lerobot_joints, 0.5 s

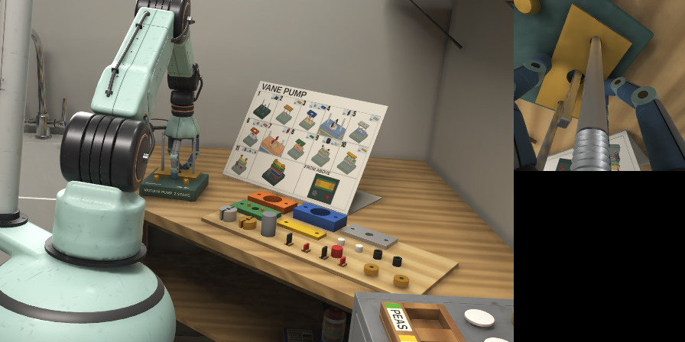R joints -34 45 73 -6 54 8, 496 345 49, 1 1 -100, 87 49 1, 35, tips 0 -62 146, 5 5 146, -5 5 146. Torso joints 275. Base. Camera -626 -762 558, 76 57 -31, 62 -78 7
{"j1.pos": -34.0, "j2.pos": 45.4, "j3.pos": 73.4, "j4.pos": -5.6, "j5.pos": 53.8, "j6.pos": 7.9, "grip.pos": 24, "thumb_x.pos": 0.0, "thumb_y.pos": -62.4, "thumb_z.pos": 146.1, "index_x.pos": 4.8, "index_y.pos": 4.9, "index_z.pos": 145.6, "middle_x.pos": -4.8, "middle_y.pos": 4.8, "middle_z.pos": 145.7, "t1.pos": 274.6, "forward.pos": 0.0, "left.pos": 0.0, "turn_left.pos": 0.0}

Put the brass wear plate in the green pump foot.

{"j1.pos": -34.0, "j2.pos": 45.5, "j3.pos": 73.2, "j4.pos": -5.6, "j5.pos": 54.2, "j6.pos": 7.9, "grip.pos": 27, "thumb_x.pos": 0.0, "thumb_y.pos": -65.9, "thumb_z.pos": 146.0, "index_x.pos": 7.3, "index_y.pos": 6.3, "index_z.pos": 146.1, "middle_x.pos": -7.2, "middle_y.pos": 6.2, "middle_z.pos": 146.1, "t1.pos": 274.7, "forward.pos": 0.0, "left.pos": 0.0, "turn_left.pos": 0.0}
